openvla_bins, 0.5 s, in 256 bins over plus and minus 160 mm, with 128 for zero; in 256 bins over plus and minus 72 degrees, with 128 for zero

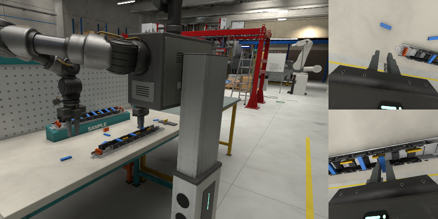R -144 104 1275, -3 97 23, 51 -18 84, 14. L -403 105 917, -4 97 23, 56 -17 81, 22. Base. Camera 476, 4 -97 -23

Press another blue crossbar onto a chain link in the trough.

83 146 66 127 132 130 0 128 128 128 128 128 128 52 128 128 128
